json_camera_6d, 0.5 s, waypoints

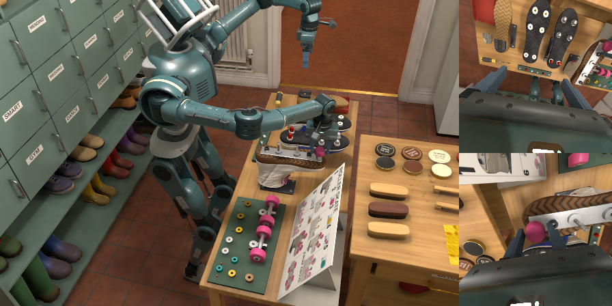R 337 -9 1550, 7 75 66, -97 -10 21, 45. L 307 -376 1636, 7 75 66, -27 65 -71, 110. Base. Camera 1257, -7 -75 -66
{"right": {"position": [0.337, -0.009, 1.550], "rotation": [-0.223, 0.659, -0.718, -0.972, -0.098, 0.212], "gripper": 0.045}, "left": {"position": [0.307, -0.376, 1.636], "rotation": [0.961, 0.129, -0.244, -0.268, 0.653, -0.709], "gripper": 0.110}, "base": [0.000, 0.000, 0.000]}

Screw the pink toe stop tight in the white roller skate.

{"right": {"position": [0.337, -0.009, 1.549], "rotation": [0.734, 0.413, -0.539, -0.676, 0.522, -0.520], "gripper": 0.045}, "left": {"position": [0.307, -0.376, 1.636], "rotation": [0.961, 0.129, -0.244, -0.268, 0.653, -0.709], "gripper": 0.110}, "base": [0.000, 0.000, 0.000]}
